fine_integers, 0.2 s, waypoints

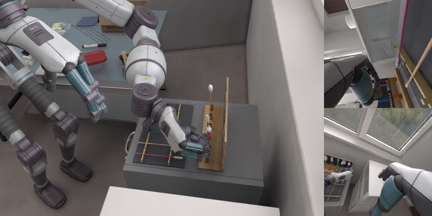R 679 -143 1111, 0 0 -100, 100 0 0, 119, tips 21 -14 152, 30 130 154, 6 130 155. L 886 96 819, 83 44 -34, -52 82 -22, 0, tips 24 -47 133, 28 -66 135, 9 -55 84. Camera 1100 -391 1492, -44 57 -69, 82 56 -7
67883,-14258,111106,-22218,-22207,-3,11900,2125,-1354,15192,2996,12955,15362,572,13024,15452,88592,9591,81865,-6781,18031,1661,0,2381,-4717,13293,2765,-6574,13549,879,-5483,8367

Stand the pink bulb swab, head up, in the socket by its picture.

67895,-14260,111131,-22222,-22206,-12,11900,2124,-1353,15192,2996,12954,15362,572,13023,15453,88561,9642,81265,-6779,18037,1661,0,2417,-4901,13182,2769,-6308,13418,874,-5482,8354
